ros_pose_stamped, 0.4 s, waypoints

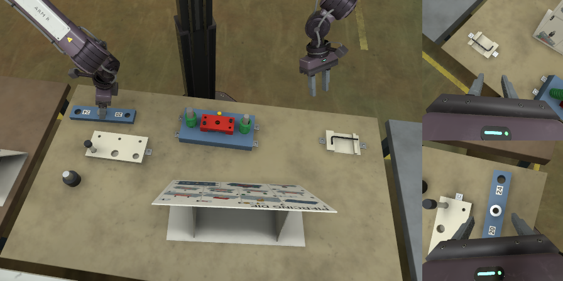R 224 -432 79, -4 -35 -93, -99 12 0, 84. L 434 280 154, 50 8 -86, 15 -99 0, 40. Base. Camera 888 -227 902, -45 13 -89, 29 96 -1
right_pose: {position: {x: 0.2240, y: -0.4323, z: 0.0792}, orientation: {x: 0.652, y: -0.737, z: 0.121, w: 0.135}}
right_gripper: {position: 0.0843}
left_pose: {position: {x: 0.4343, y: 0.2796, z: 0.1539}, orientation: {x: -0.962, y: -0.074, z: -0.261, w: 0.019}}
left_gripper: {position: 0.0396}
base: {forward: 0.0000, left: 0.0000, turn_left: 0.000}

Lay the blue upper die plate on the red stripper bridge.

right_pose: {position: {x: 0.2188, y: -0.4399, z: 0.0636}, orientation: {x: 0.552, y: -0.815, z: 0.099, w: 0.144}}
left_pose: {position: {x: 0.4345, y: 0.2794, z: 0.1539}, orientation: {x: -0.962, y: -0.074, z: -0.260, w: 0.019}}
